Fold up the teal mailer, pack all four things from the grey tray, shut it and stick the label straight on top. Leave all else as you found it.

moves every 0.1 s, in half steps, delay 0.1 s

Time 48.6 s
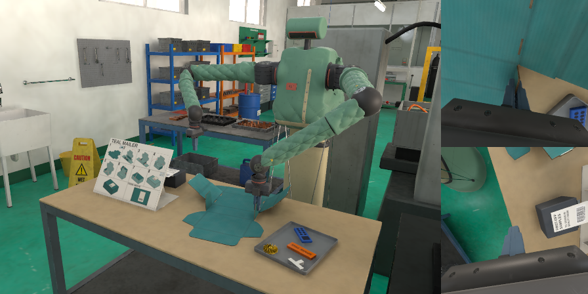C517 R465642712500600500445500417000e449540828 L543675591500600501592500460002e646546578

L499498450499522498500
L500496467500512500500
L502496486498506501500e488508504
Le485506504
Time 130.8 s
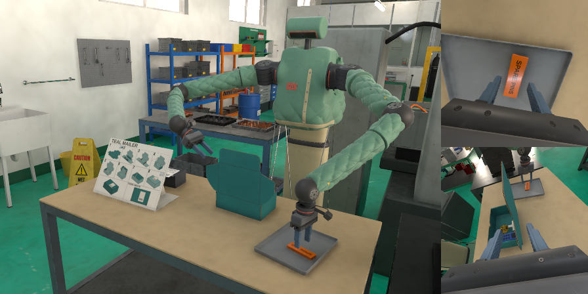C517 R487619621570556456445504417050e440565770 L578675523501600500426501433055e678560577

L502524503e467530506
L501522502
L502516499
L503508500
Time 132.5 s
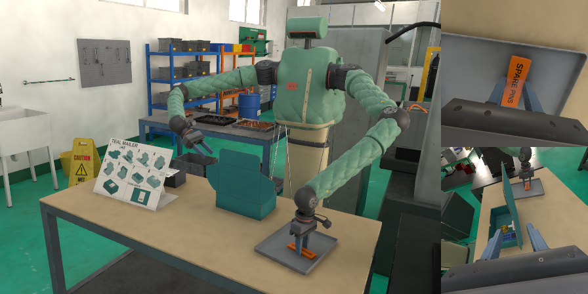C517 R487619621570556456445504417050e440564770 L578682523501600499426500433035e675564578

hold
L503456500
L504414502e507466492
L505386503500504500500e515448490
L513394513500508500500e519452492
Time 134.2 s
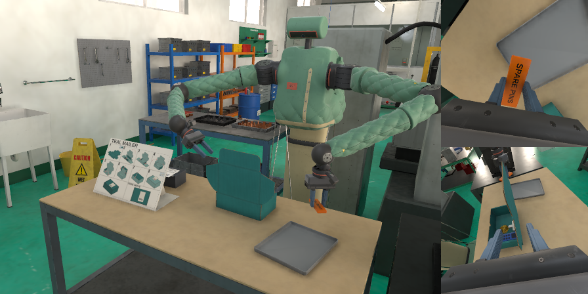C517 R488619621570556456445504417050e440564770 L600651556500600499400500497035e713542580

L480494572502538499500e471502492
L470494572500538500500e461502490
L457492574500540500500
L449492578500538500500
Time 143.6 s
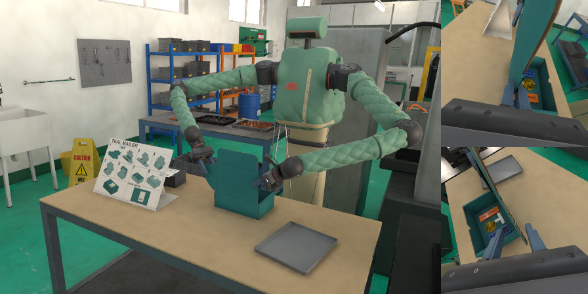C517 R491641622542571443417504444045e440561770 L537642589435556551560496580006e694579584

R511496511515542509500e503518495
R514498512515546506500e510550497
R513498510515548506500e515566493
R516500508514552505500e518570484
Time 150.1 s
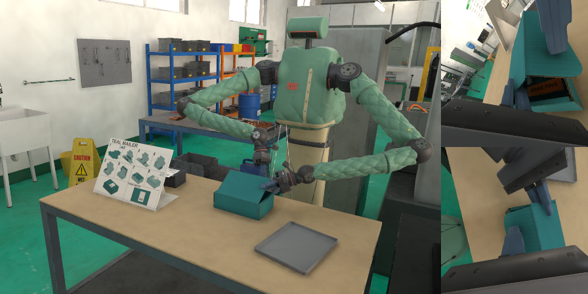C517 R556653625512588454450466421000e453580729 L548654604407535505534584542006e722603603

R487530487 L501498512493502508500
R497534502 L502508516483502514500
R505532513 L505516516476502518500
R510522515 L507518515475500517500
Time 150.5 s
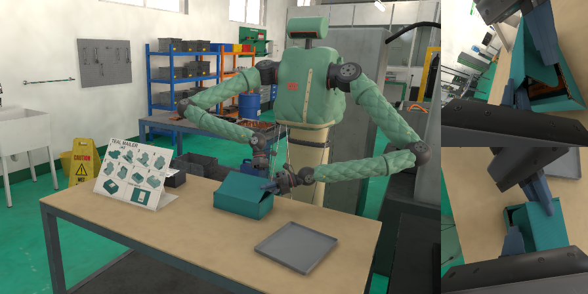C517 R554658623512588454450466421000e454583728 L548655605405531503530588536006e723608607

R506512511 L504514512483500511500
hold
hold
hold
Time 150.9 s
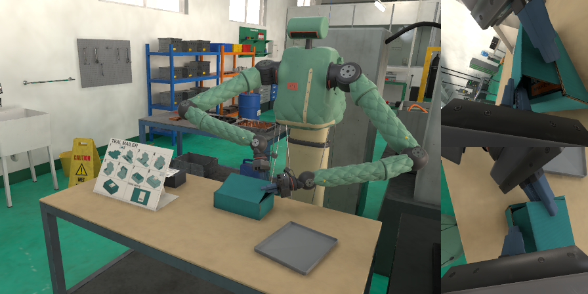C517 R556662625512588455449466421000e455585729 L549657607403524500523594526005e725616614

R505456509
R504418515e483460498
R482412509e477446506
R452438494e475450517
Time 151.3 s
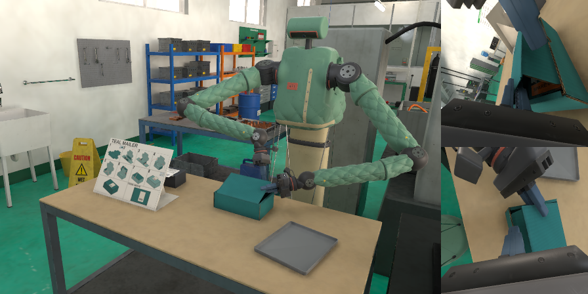C517 R556651627512588454450466421000e453582729 L549657607403523500522594526005e725616614

R424466478e475456527 L501502504
R413486469e478462527 L501502504500502500514
R432514482
R469530499
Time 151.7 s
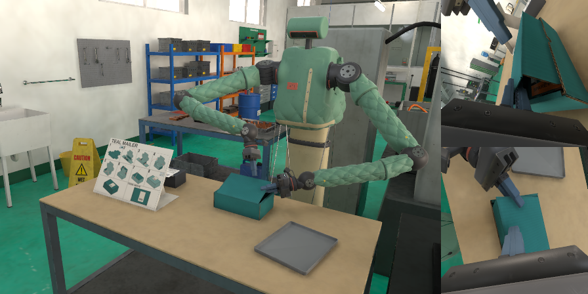C517 R541646622512588454450466421000e448572734 L549657607403523501522594526009e725615614

R492526506
R499510506 L505496503
L525490503
L548486503
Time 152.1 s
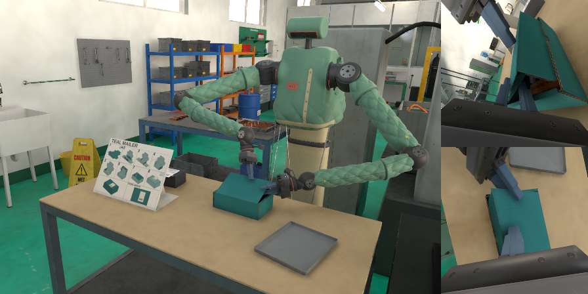C517 R539650622513588454450466421000e448573737 L550657607403523501523594526020e725615613

L572480502
L586476504
L591476503
R501502502 L581478503
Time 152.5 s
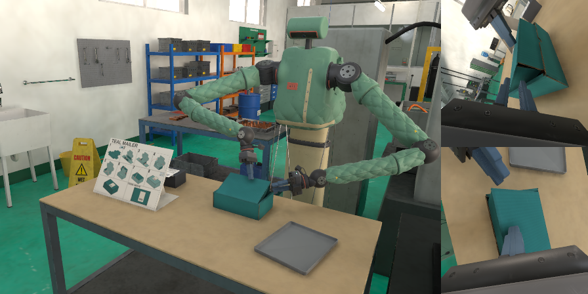C517 R539650623512588454450466421000e448573737 L565654607403523501523594526019e737607614

R502512506 L549484505500500500500
R506524511
R507532512 L498498504
R506532511
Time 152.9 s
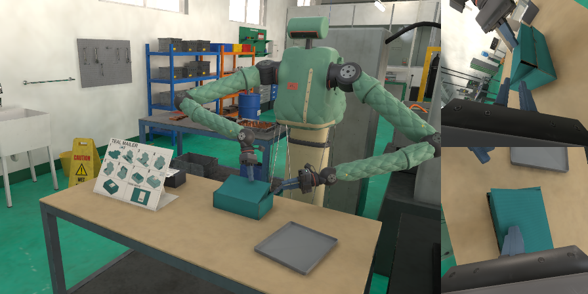C517 R540653623512588454450466421000e448575737 L573651607403524501523594526019e747600615

R505530509
R505526509
R503524508
R502522506
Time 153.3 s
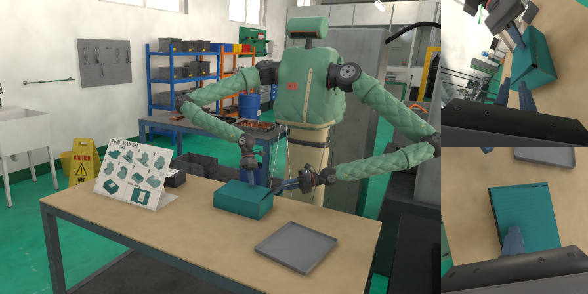C517 R540659624512588454450466421000e449578738 L573652607403524501523594526019e747600615

R501518504
R501514504
R500510503
hold
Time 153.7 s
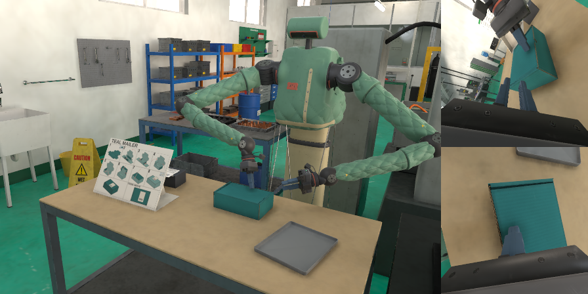C517 R541664625512588454450466421000e450581738 L573652607403524501523594526019e747600615

hold
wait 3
L497498505
hold
hold
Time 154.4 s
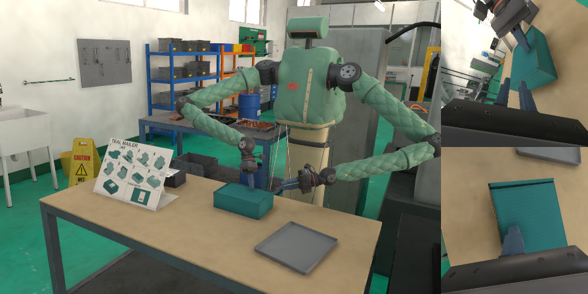C517 R541664625512588454450466421000e450581738 L573652607403523501523594526019e747600615

L500496503
hold
R498488504
R498466504e494478492
R490436516496506495540
R471412541489518486500
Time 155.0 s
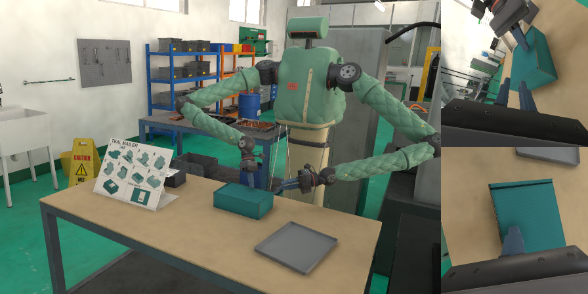C517 R541661625512588454450466421000e450579738 L573652607403524501523594526019e746600615

R451398567483530478540
R440394580482538476540 L498496507
R438402576484546480540e479470628 L497490505504496492492
R439424571490554485540e489476600 L497476502509488475500
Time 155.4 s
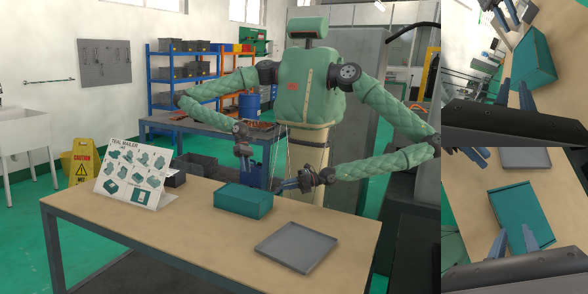C517 R534645634514583446435466432032e443573760 L573651607403524501523594526019e747600615

R440448560498560491540 L497466500516480462489
R444468551504564495524 L494464499517478456500
R447480546509564498505 L486466498518476455495
R451490541510564500500 L473474498517476456500
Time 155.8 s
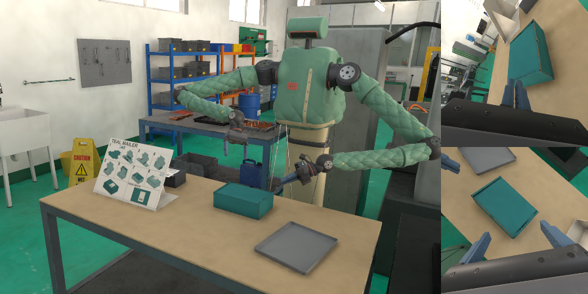C517 R520630649495579440409471469104e442570777 L572646607411545493540584538005e746606619

R452494540511564501500e502512480 L458484498517476456500
R452498540511564501500e503512475 L443492499517478456500
R451498538510564503500e505514474 L432496500517478454500
R448498538508564504500 L424500501519478452500
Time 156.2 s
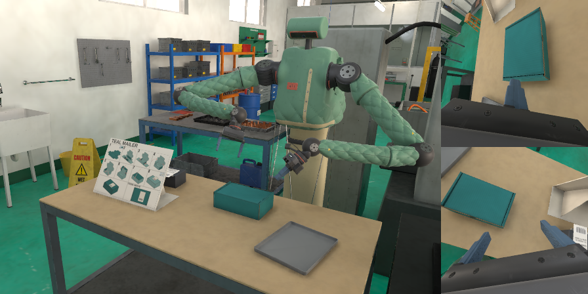C517 R510629657471584453404472509105e442572777 L564643606430571487555564555000e728612613

R448498538505564506500 L423500499517478454500
R446498535503564508500 L427500501518478455500
R445498533499564508500 L427496501518476455500
R444496529497564510500e505516484 L429496500517476456500
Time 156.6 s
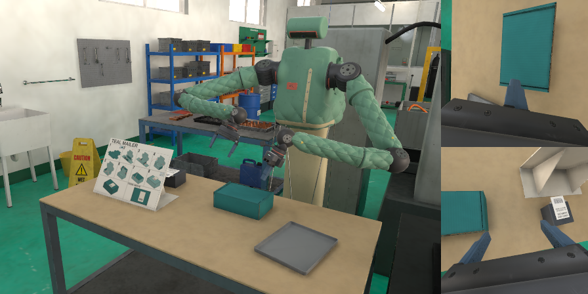C517 R498629664452584474419469549105e443575774 L548643606459590489561536570000e695616604

R441498528494564512500e503512485 L427496501516478455500
R438496525494562512500 L430496501516478455500
R439500522494560512500 L442494504514482463500
R445502520493554511500e503504488 L470494503508490481500
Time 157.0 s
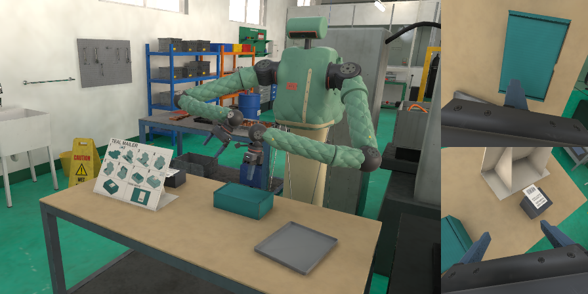C517 R485629670439579495450467580105e444578773 L533643606490599497556508583000e662613601

R452504517496546511500e489466476
R451504515497546510500e480432462 L507496499500500500500
R440508514499552508500e479424460
R427518517499558508500e484434464
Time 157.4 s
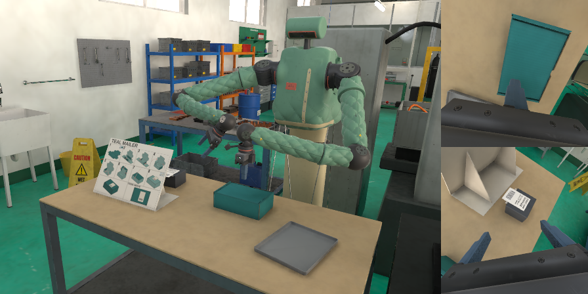C517 R474631674436575516484467593105e442572770 L529643606499600500552500585000e654612602

R417528517502560509500e490450462
R415536511506558508500e495468458
R418546503511550507500e502490445
R431556490513536507500e507500431
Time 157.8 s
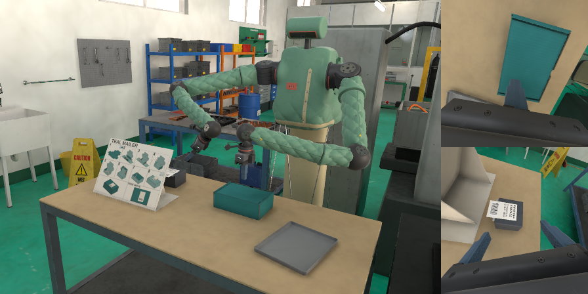C517 R457637677443571542525466591105e440560764 L528643606499600501552500585000e653612602

R452562481515514506500e510498416
R470552478514502505500e510490416
R486528488e507488441
R497506500503498500500e503492472
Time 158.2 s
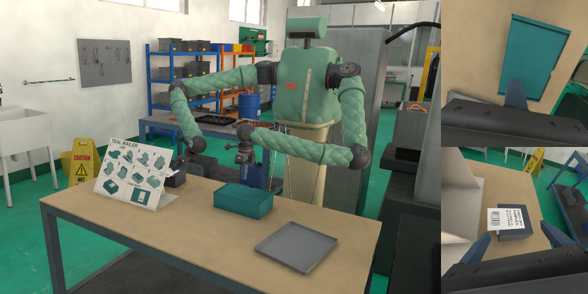C517 R445650673448563558541458581105e441558751 L528643606499600500552500585000e654612602

Re502494483
hold
hold
hold
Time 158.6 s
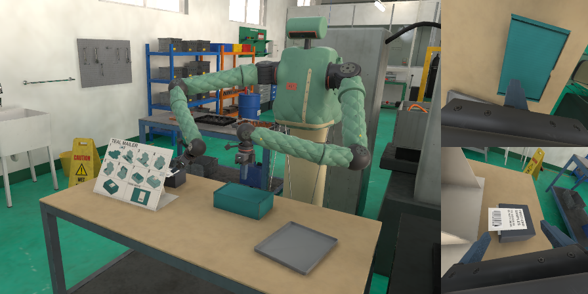C517 R444651673448562558540458581105e441556749 L529643607499600500552500585000e653612602

hold
L504498499
L507498499
L507496499
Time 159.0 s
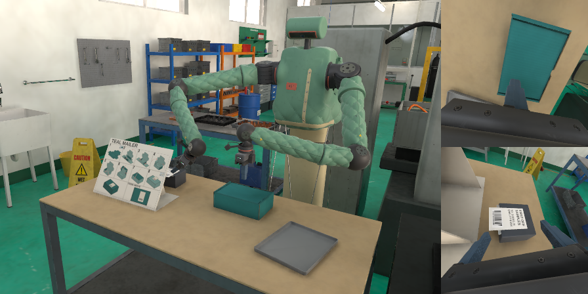C517 R444651673448562558540457581105e441556748 L529643606499600501552500585000e653612602

hold
hold
L503498500
hold
R490510500503500500500e504498476
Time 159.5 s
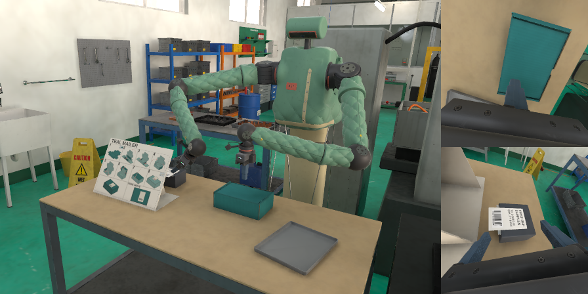C517 R444651673448562558540457581105e441556748 L529643606499600500552500585000e654612601

R473530501506498501500e508496458
R461544505508498501500e509504460
R457544513508498501500e509516473
R457538523
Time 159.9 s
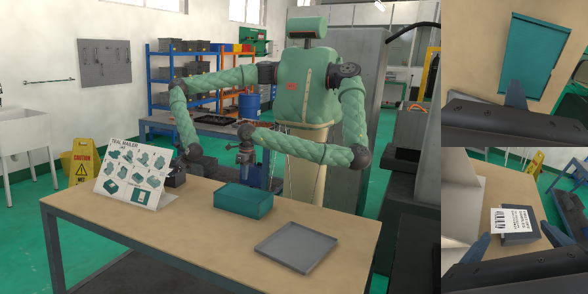C517 R439657673447560560540455580105e441555744 L529643606499600500552500585000e654612601

R459528529
R473516531
R488504527
R501490517
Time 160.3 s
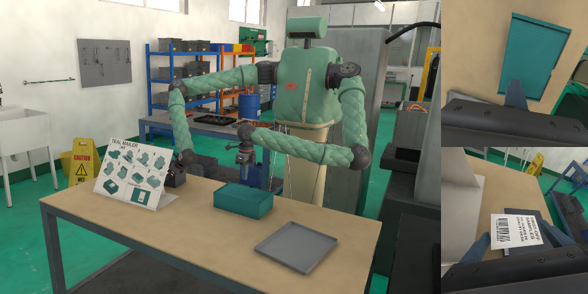C517 R431664679447558561540453579105e441557747 L529643606499600500552500585000e654611601

R503476510497500502500
R505470506491500502500
R507474509484502502500
R510478515477504503500e493488531
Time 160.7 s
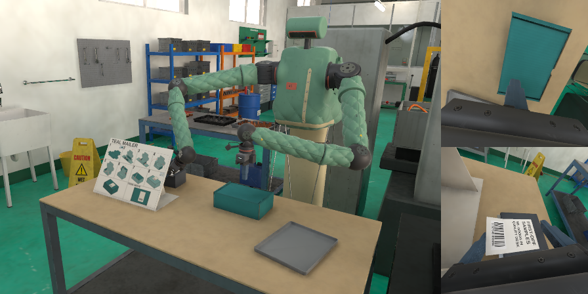C517 R431661681446560560540455580105e440555752 L529643606499600501552500585000e654611601

R512482521474504503488
R510488520474504503500
R508494514474504503466
R504498502477502500500
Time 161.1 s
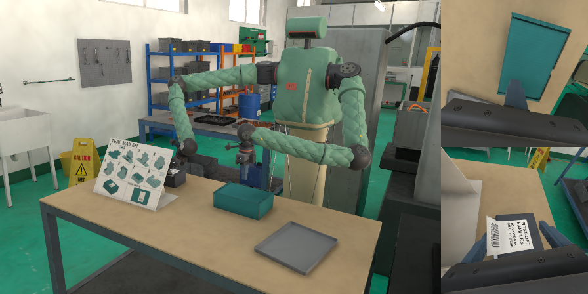C517 R432658684447567551542468585099e438552763 L529643606499600500552500585000e654612601

R499502493482502499476
R496502485487502500500
R494502482494500499470
R491500479
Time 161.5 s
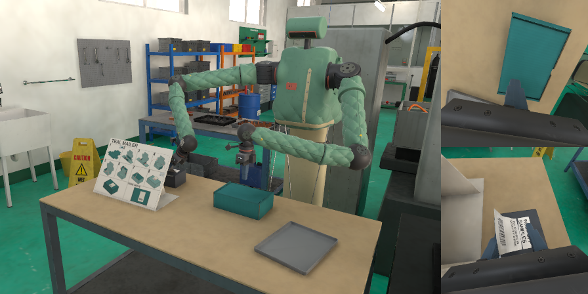C517 R432658684447574541544482588048e438552768 L529643606499600500552500585000e654612601

R490502475500500500473
R490502475e504506459
R490500475
R491500479
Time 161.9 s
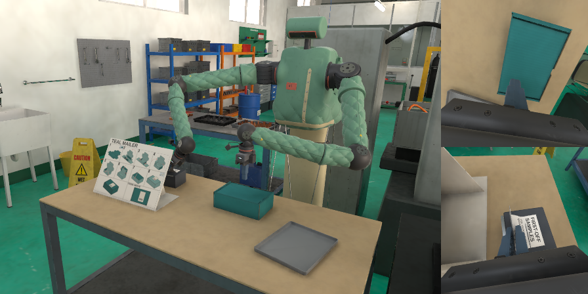C517 R430659680448575542544482588004e438553764 L529643606499600500552500585000e654612601

R494504489
hold
hold
hold
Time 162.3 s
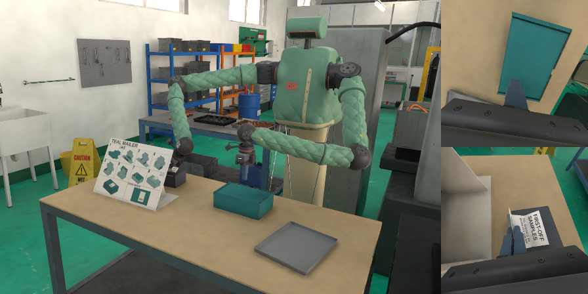C517 R428660676448575542544482588002e439553761 L529643606499600501552500585000e654612601

hold
R505494503
R507474509
R511452517
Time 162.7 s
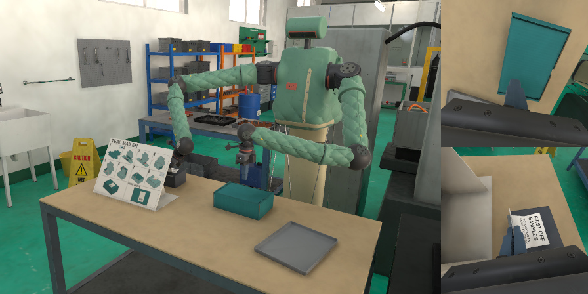C517 R428660676448575541544483588003e439553762 L529643606499600500552500585000e654612601

R515436526
R517430532e495470529
R519422531
R523416526502496499500
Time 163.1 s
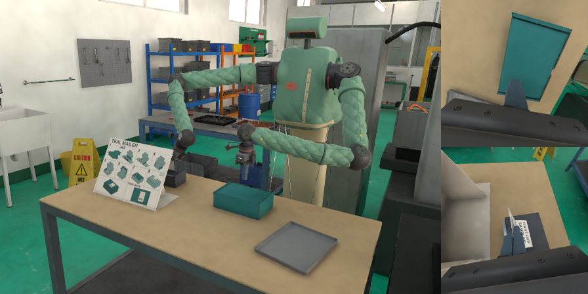C517 R431649681448575540544483588000e438548769 L529643606499600500552500585000e654612601

R545424516503480495500
R569438504503464490500
R589456494503450488500e501484507
R597472488506444485500e499486498 Le487504505
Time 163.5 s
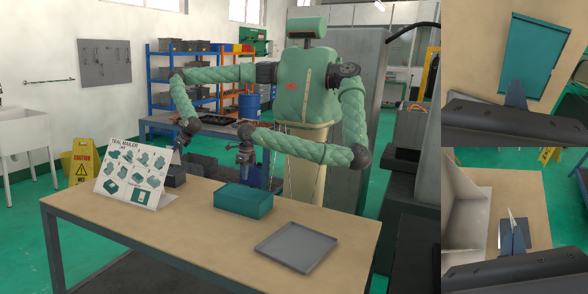C517 R439634684445576534531481593000e437542778 L529643606499600500552500585000e654612601

R596482481506442485500e499488488
R592488479507440487500
R587488478509440488500
R581492477510440490500
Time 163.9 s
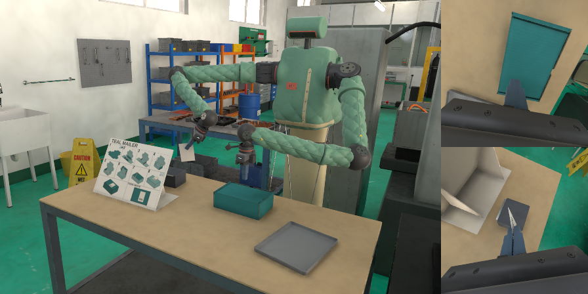C517 R458630681443581514489476596000e437539779 L529643606499600501552500585000e654612602

R580492476511440489500e499494476
R577494475511440491500e499494473
R574496475511440494500e498490471
R572498475510440497500
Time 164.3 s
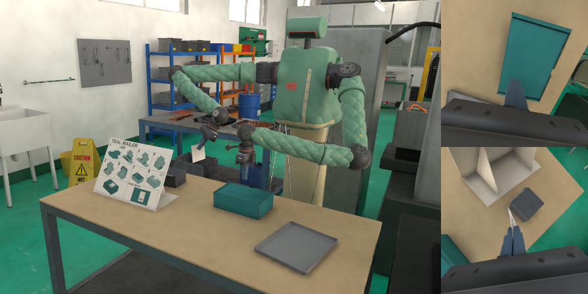C517 R474629676447585497449471581000e437538776 L529643606499600500552500585000e654612602

R569498471508440501500
R569498469505438503500
R564498468503440508500e502496460
R563498466501440512500e501490456
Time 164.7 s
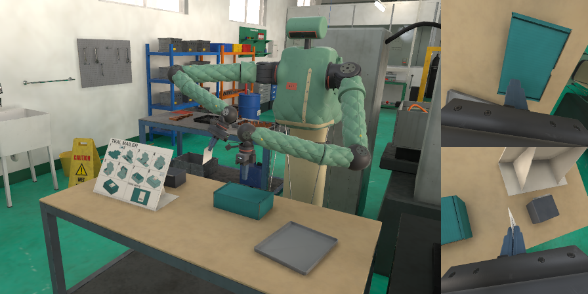C517 R487629670452585480420467550000e437538770 L529643606499600500552500585000e654612602

R557496466500442516500
R556496464496442518500
R554498465493442521500
R553498464492442522500e504502466
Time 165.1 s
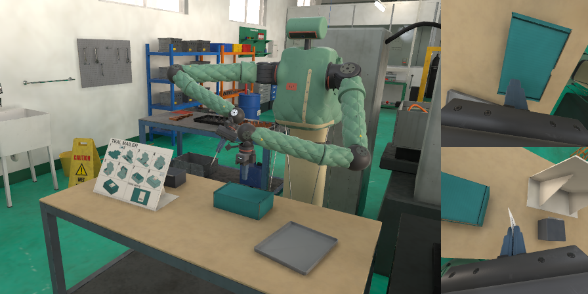C517 R499629662456580460410458513000e437536762 L529643606499600501552500585000e654612602

R553498464490444523500e501518482
R550496461486444524500e502530493
R550500461483446524500
R554502458483446524500e502534493
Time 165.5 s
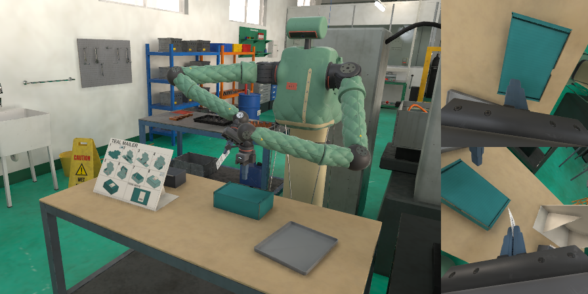C517 R509629655464570438420443482000e438540758 L529643606499600500552500585000e654612602

R554502455481446525500e506542495
R553506454480448526500
R552508449474450525500
R552510447473450524500
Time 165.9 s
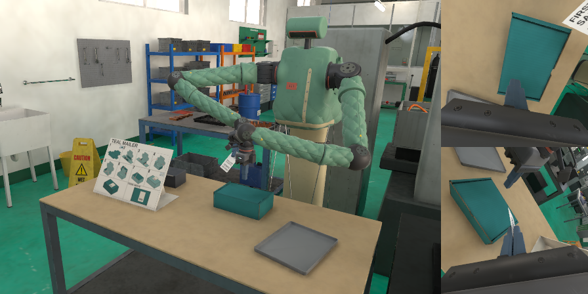C517 R520630645480556420442427463000e438547756 L529643606499600500552500585000e654612602

R554512445470452523500e508530468
R553516444467454523500e510536464
R547528440466456521500e513548465
R537540443471462518500e517554464
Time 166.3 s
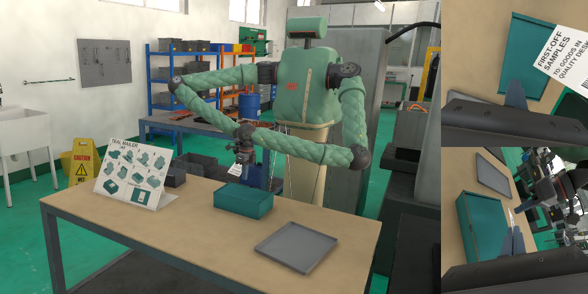C517 R529633635499539408466413464000e440553750 L529643606499600500552500585000e654612602

R516556455481476512500e517552469
R497564467492488506500e516548475
R491544479e509530485
R499518488e507516487
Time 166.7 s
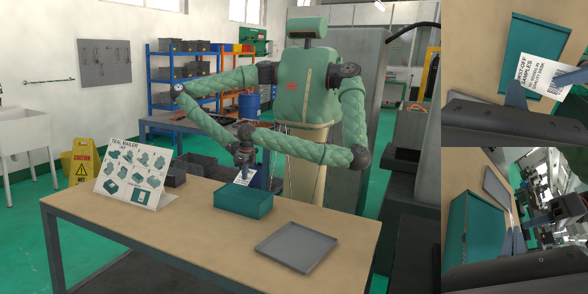C517 R534644624517524404484405474000e443563744 L529643606499600500552500585000e654612602

Re504504489
hold
hold
hold
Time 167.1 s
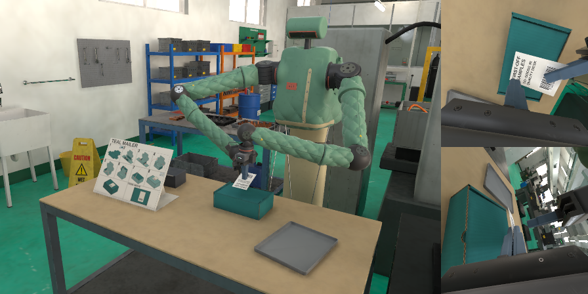C517 R534647622518524404484405474000e444564743 L529643606499600500552500585000e654612602

R498500494511502491500 L502500503500520500500
R494506489522504486500 L502502506500536500500
R493512485528502483500e501468472 L504500505500530500500
R496522488526500485500e502474470 L501498502498518501500
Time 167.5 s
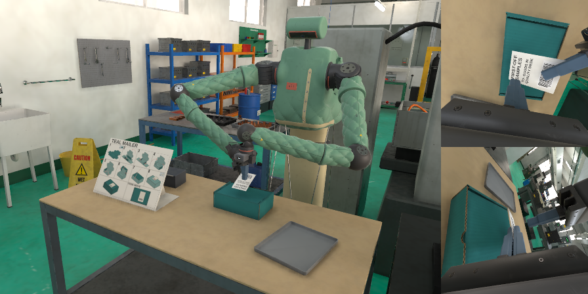C517 R533647621518529406479408467000e443562742 L529644606500600501562500578000e654611601

R498524491517500489500e504490476 L498504504498532501500
R502526499509500495500 L493512508500554500500
R505524506 L492522509500560500500
R506524508 L487534510500552500500
